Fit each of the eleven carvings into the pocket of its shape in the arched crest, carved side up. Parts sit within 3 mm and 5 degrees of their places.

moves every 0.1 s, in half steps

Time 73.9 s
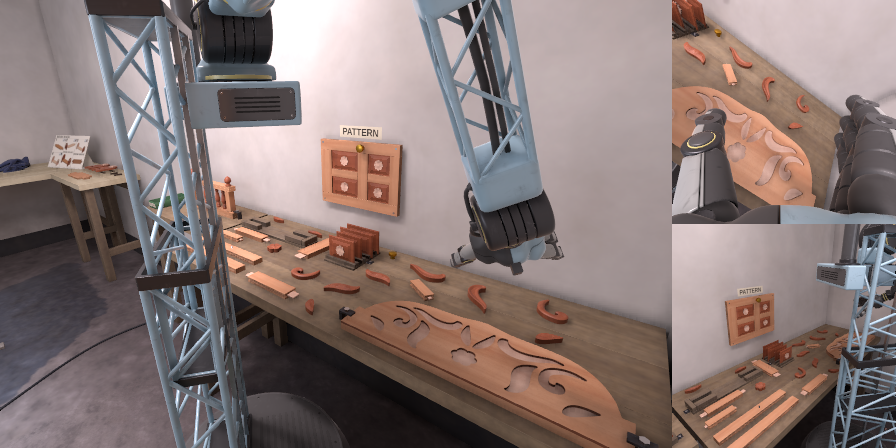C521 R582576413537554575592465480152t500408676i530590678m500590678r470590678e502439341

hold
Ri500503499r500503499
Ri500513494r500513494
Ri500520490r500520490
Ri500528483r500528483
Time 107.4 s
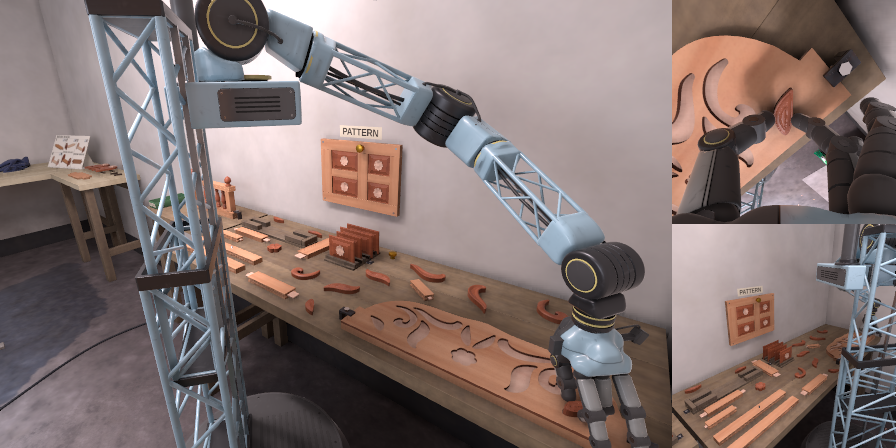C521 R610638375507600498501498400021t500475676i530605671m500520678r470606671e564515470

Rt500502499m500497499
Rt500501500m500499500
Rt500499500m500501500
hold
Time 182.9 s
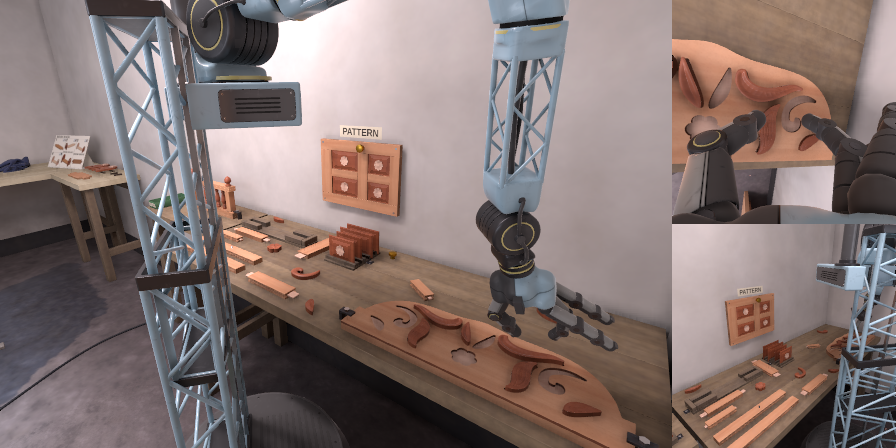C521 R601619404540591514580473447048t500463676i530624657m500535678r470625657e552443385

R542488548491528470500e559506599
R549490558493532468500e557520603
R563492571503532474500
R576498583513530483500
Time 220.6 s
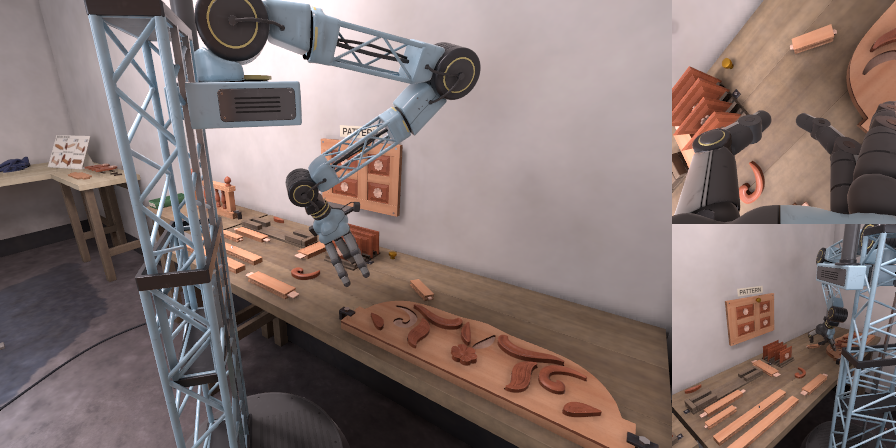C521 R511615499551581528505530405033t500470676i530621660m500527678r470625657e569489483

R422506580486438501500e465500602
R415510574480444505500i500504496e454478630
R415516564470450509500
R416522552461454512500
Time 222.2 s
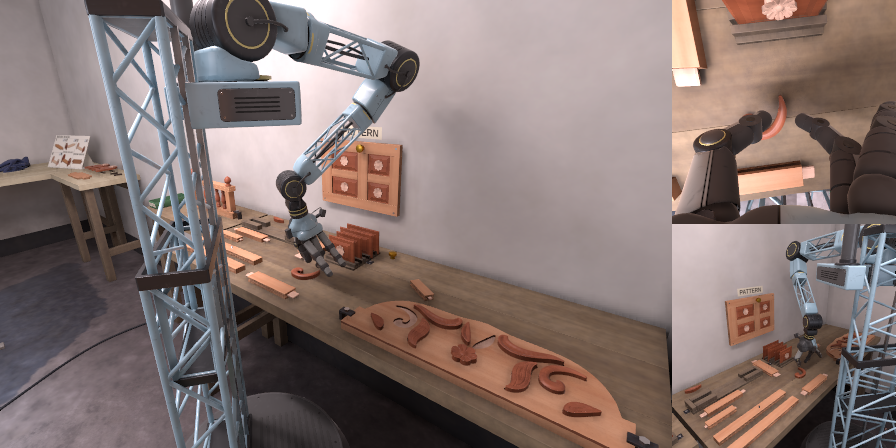C521 R478634523519597512565497424030t500471675i530622660m500525678r470625657e543483533

R502542502500498500500t500501500i500503497m500499500r500500501
R500546500t500502500m500497500
R500538500t500500501i500503497m500504502
R500526498
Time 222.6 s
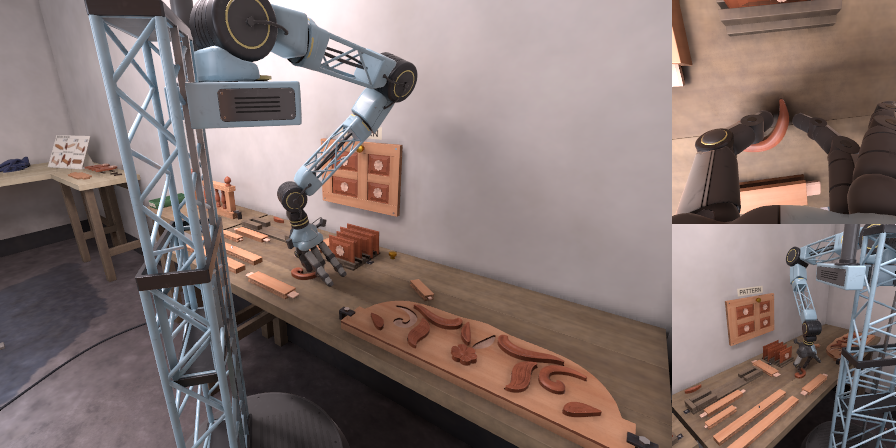C521 R478643523519597512566497425026t500473676i530620661m500523678r470623658e542491532

hold
R502502500i500503497m500501500
Ri500503497
R500500500i500503497
Rt500503500i500507494m500497500
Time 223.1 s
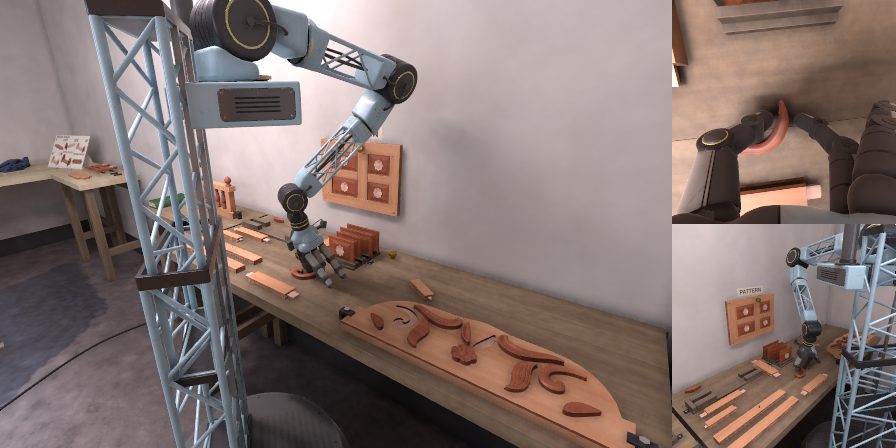C521 R478644523519597512566497425028t500473676i530617663m500524678r470623658e542492532

Rt500506500m500495500
Rm500495500
Rt500506500m500495500
Rt500506500m500495500
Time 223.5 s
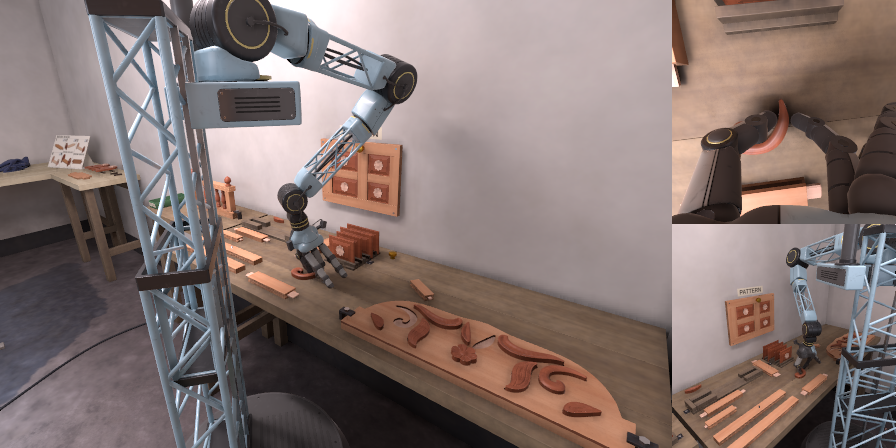C521 R478644523519597512566497425017t500479676i530624657m500519678r470623658e542492532

Rt500506500m500495500
Rt500506500m500494500
Rt500502499m500495498
Rt500505497i500497503m500490495r500498501
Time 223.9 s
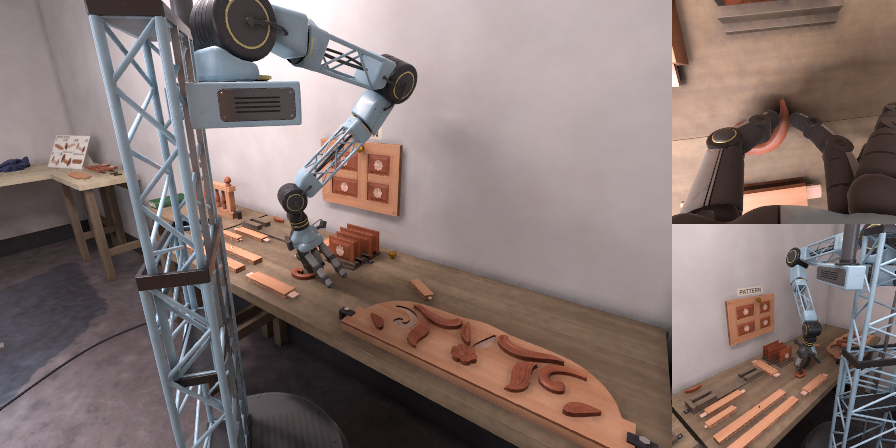C521 R478644523519597512566497425011t500482677i530625657m500517679r470623658e542492532

Rt500508496i500492506m500486493r500494505
R500494500i500491508r500491507
R500474500t500509497i500492506m500487495r500493506
R502452498502498498500i500492506r500495504e502460508
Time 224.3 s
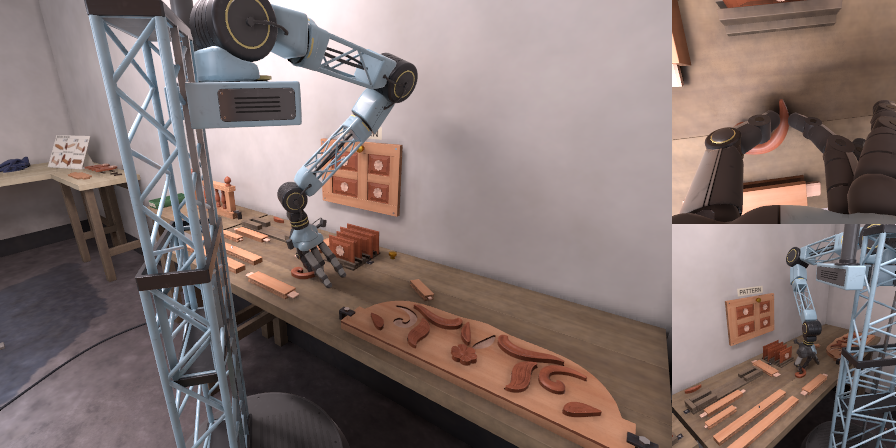C521 R478641523519597512566497425009t500483676i530616664m500516678r470612668e543490532

R508428492504494498500i500492506
R517418481510486496500i500492505r500498501
R538432462519474485500i500493504r500498501
R553450445527462479500r500497502
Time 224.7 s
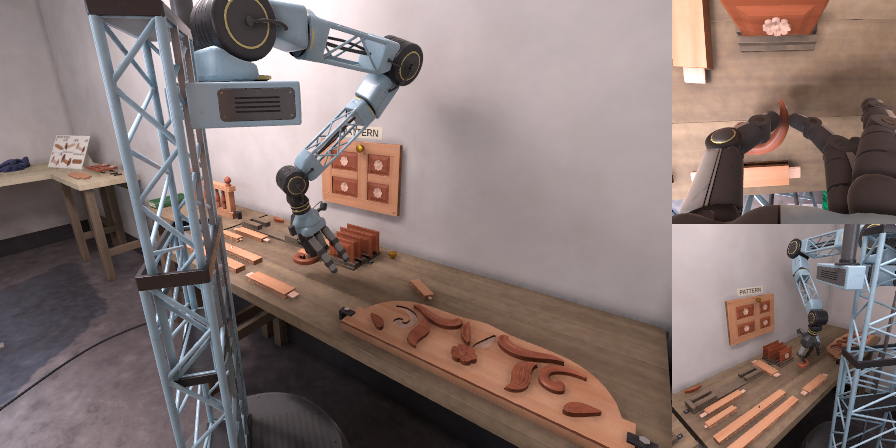C521 R483626519522595522574498433009t500483676i530606671m500516678r470608670e546480530

R565462433523454469500i500494503r500495503
R580472420510450457500i500494503e479542519
R592484414494450456500e464532538
R600494413474450463500i500495502r500498501e458500546
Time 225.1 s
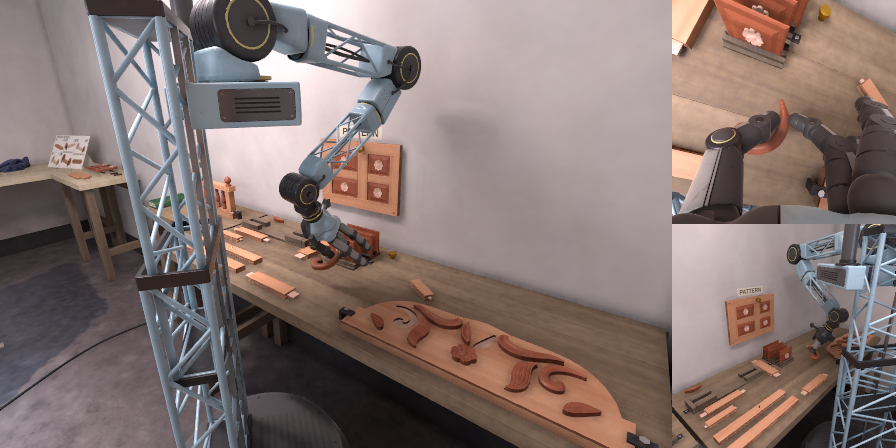C521 R500619503534586539591482463009t500483676i530599674m500516678r470604673e544485532

R602498411463448472500e456478550
R604500411457444480500i500496502r500498501e456470548
R604502415459442490500e464472540
R602502417462440502500e477472525
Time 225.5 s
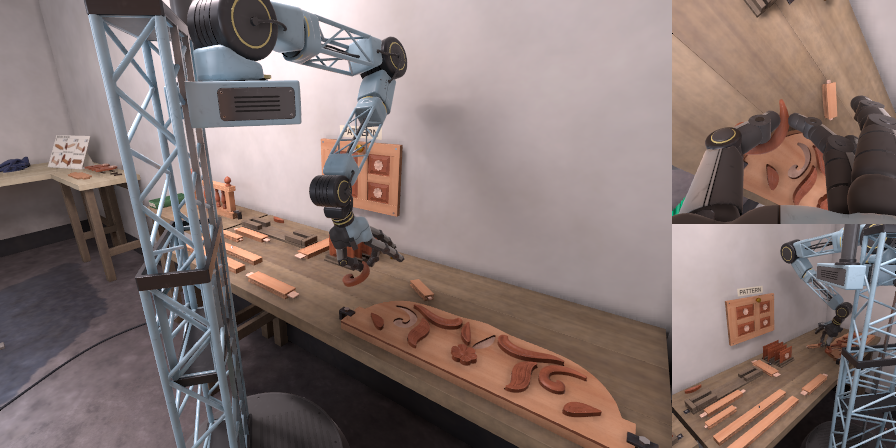C521 R521620484531590530593464510009t500483676i530595676m500516678r470602674e536480541

R595504423469442511500r500498501e492478510
R577508436477450519500
R564512447483456523500
R560514451487458525500e515506485
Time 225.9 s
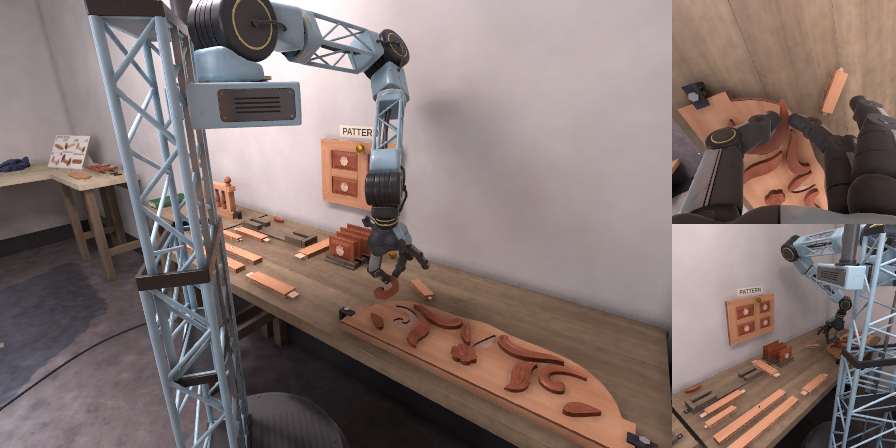C521 R536621471512596523586478547009t500483676i530594677m500516678r470600674e538476539

R554526457493462526500e511534485
R544540466495468526500
R527548477497480518500r500498500
R512544489
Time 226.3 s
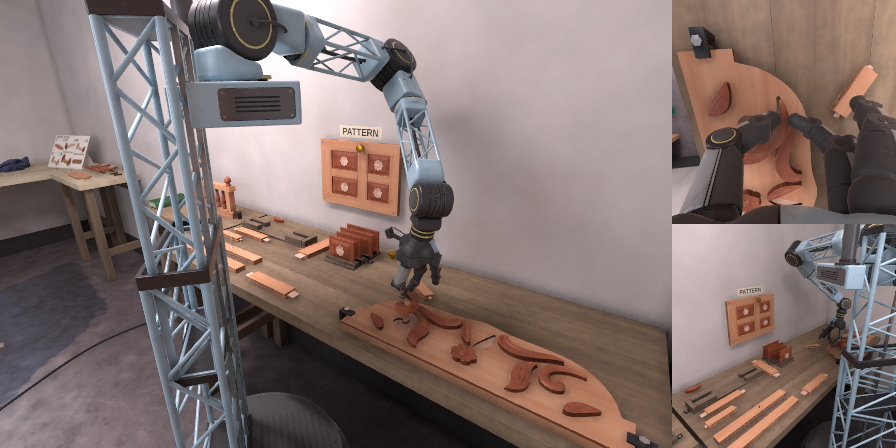C521 R547629462487597519572497569009t500483676i530594677m500516678r470599675e542484534

R500528500r500498501
R496510502r500496502
R500502500
hold
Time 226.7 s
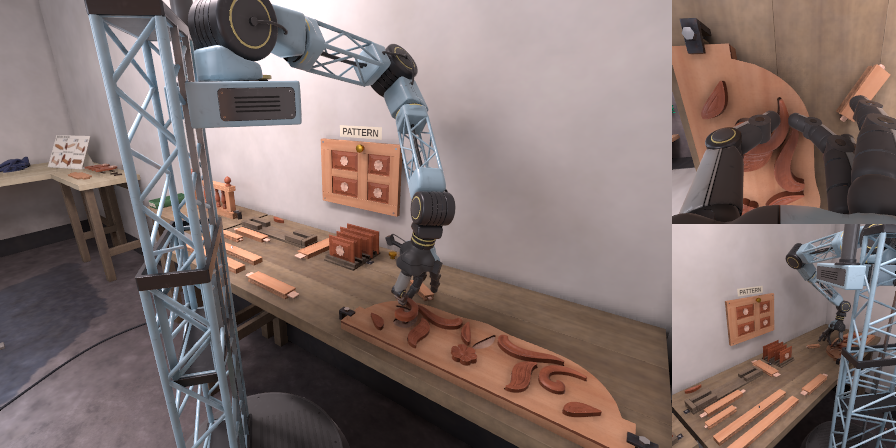C521 R546633462486597518572497570009t500483676i530594677m500516678r470595676e542487533

hold
hold
R498502498
R496508496500502500500
R496512496e498516498
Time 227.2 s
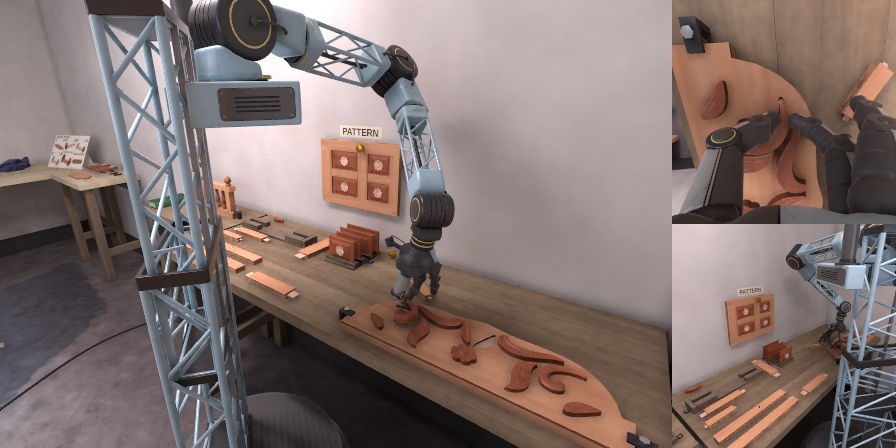C521 R546634462487597519572497569009t500483676i530594677m500516678r470594677e543488533

R498516500
R500514500
R500512500
R498508498
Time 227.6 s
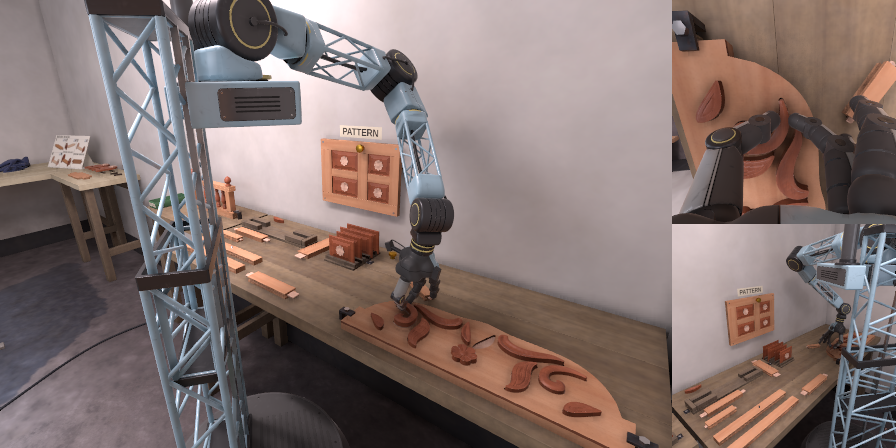C521 R546637462487597519572497569009t500483676i530594677m500516678r470594677e542490532

R498506500
hold
hold
Rt500507498m500490497
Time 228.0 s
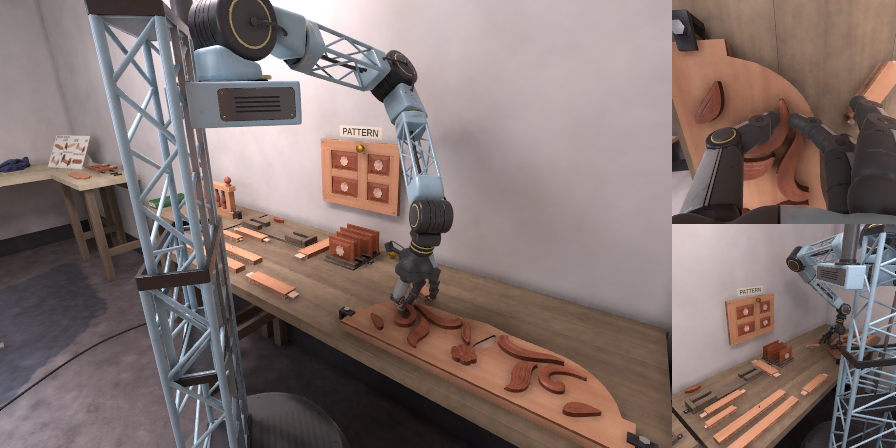C521 R546638462487597519573497569009t500483676i530594677m500516678r470594677e542491532

Rt500502499m500497499
Rt500499500m500500499
Rm500500499
Rt500499500m500500499
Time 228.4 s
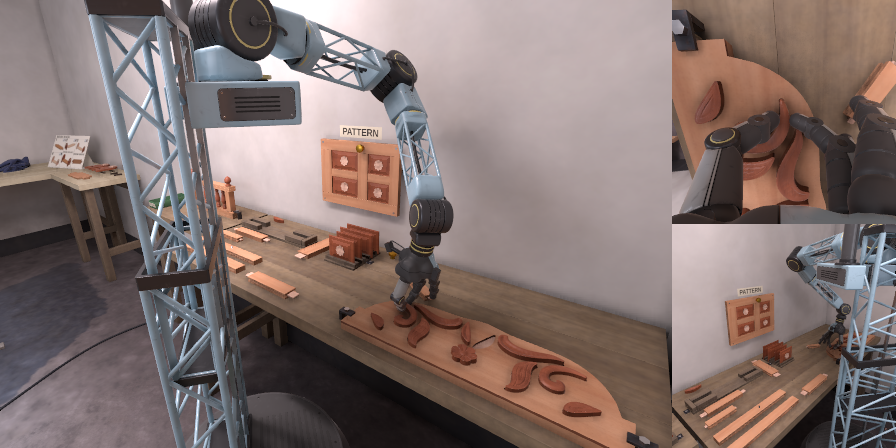C521 R546638462487597519572497569012t500482676i530594677m500518678r470594677e542491532

Rt500498500m500501500
Rt500496500m500503500
Rt500495500m500503500
Rt500495500
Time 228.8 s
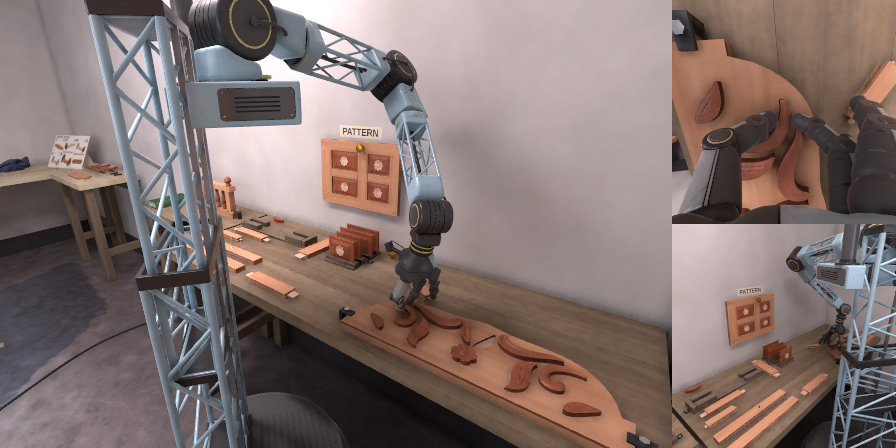C521 R546638462487597519572497569017t500479676i530594677m500520678r470594677e542491532

Rt500496500m500501500
Rm500499500
Rm500499500
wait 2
R500480500t500494500i500515492m500505500r500515492
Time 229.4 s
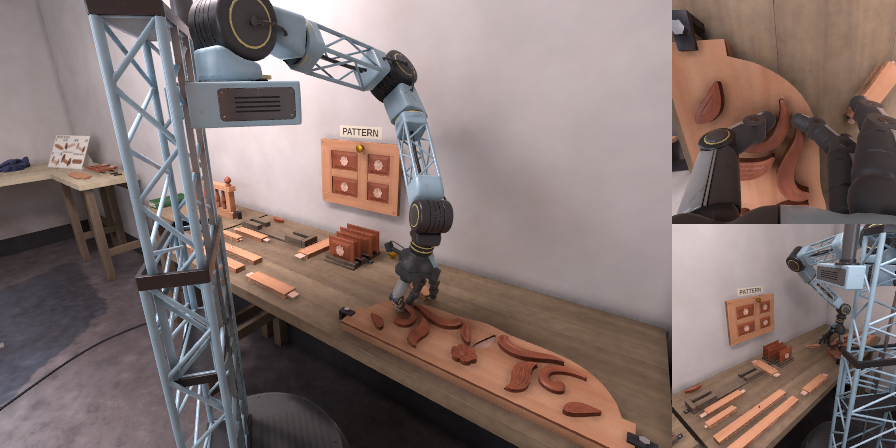C521 R546638462487597519572497569020t500476676i530594677m500520678r470594677e542491532

R500456500t500490500i500522487m500508500r500517491
R500428500t500490500i500522486m500511500r500517490e497448514
R494410504502502498500i500515489m500509500r500515489e491430524
R473408523504510494500i500510492r500513490e482420533
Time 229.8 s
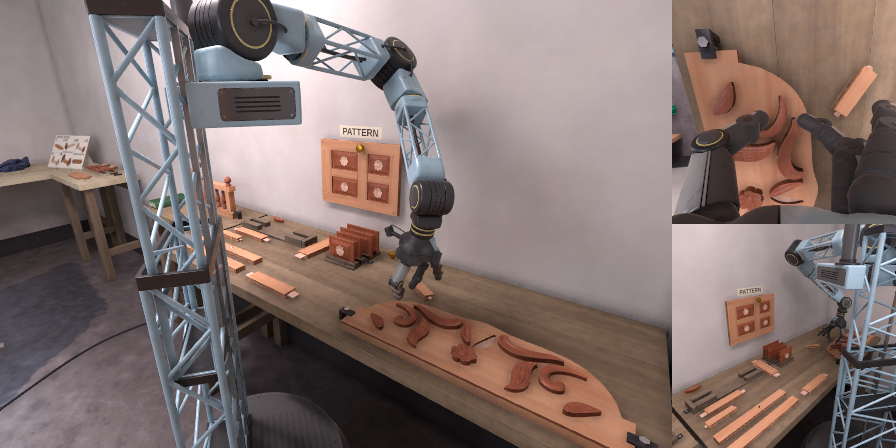C521 R545623462488597519573496568040t500466676i530618663m500530678r470614666e541480535

R448418546505520488500i500506495r500510492e470420537
R427436569507526486500i500504497e456430544
R416454584511528485500e450444548
R412470590514530489500r500501499e450462542
